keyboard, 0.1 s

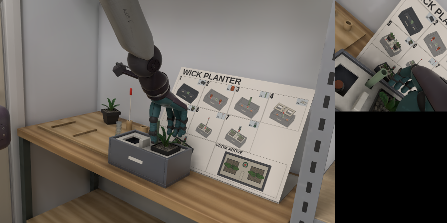R 10 295 845, 0 100 0, 58 0 82, 64, tips 15 8 124, 21 86 125, 4 86 125, -13 87 122, -26 82 111. Base. Camera 410, 2 26 96, 100 -7 0

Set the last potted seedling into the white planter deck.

> a10 r10 w17 q3 ring 1 0 0
